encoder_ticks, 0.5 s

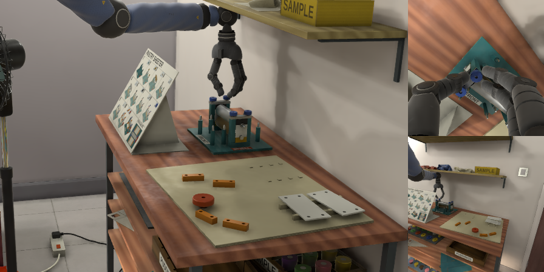R joints 49 8 1 42 56 -91 28, 989 -459 912, 0 -6 -100, 0 -100 6, 22, tips 0 -24 176, 15 20 178, -15 21 178. Torso joints 932. Base. Camera -1007 -1558 1464, 82 49 -30, 52 -85 4
2609,2136,2056,2525,2682,1007,2365,22,0,-24,176,15,20,178,-15,21,178,932,0,0,2048

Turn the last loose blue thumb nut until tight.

2533,2150,2098,2660,2379,974,2002,25,0,-24,176,15,23,178,-15,23,178,932,0,0,2048
